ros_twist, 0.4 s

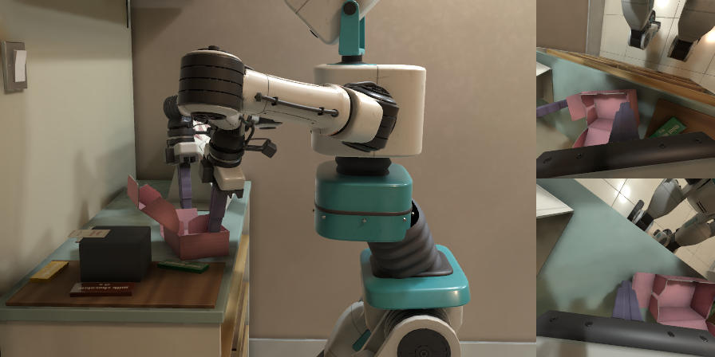R 453 -153 38, -10 20 -97, -45 86 22, 0. L 342 63 67, 20 -37 -91, -42 80 -42, 0. Base. Camera 104 1289 412, 10 -98 -19, -99 -10 1

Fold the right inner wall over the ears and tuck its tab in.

right_twist: {linear: {x: -0.013, y: 0.022, z: -0.029}, angular: {x: 0.10, y: 0.05, z: 0.00}}
right_gripper: {position: 0.000}
left_twist: {linear: {x: 0.000, y: 0.000, z: 0.000}, angular: {x: 0.00, y: 0.00, z: 0.00}}
left_gripper: {position: 0.000}
cmd_vel: {linear: {x: 0.000, y: 0.000}, angular: {z: 0.000}}
